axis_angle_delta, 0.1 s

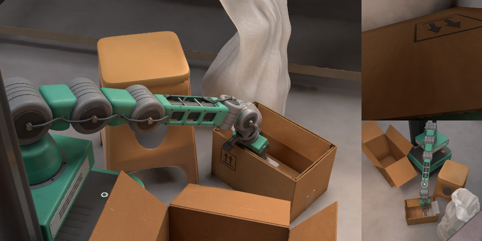R 582 -501 81, 30 -21 -93, 51 86 -3, 48. Camera -799 -585 1385, 75 19 -64, 24 -97 0

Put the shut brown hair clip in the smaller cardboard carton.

position: 0.0 0.0 0.4
